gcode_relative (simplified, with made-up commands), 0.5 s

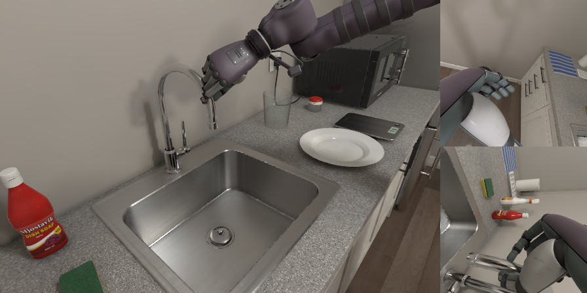R 310 -787 1197, 3 -71 -71, 100 5 0, 7, tips 17 25 139, 15 57 140, 7 38 66, -9 36 58, -23 36 52. L 489 31 1352, -3 -79 -61, -90 -24 36, 114, tips 15 24 137, 21 -109 141, 4 -109 141, -13 -110 136, -28 -111 118. Camera 721 -345 1406, -61 -62 -50, -69 72 -6

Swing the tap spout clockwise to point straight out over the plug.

T1 G91 G1 X11.0 Y-0.3 Z0.1 A0.0 B0.0 C-1.2 S0.0
T1 M100 (thumb) -1.0 -0.2 0.2
T1 M100 (index) -0.2 -1.6 -0.3
T2 G91 G1 X0.3 Y0.0 Z-0.1
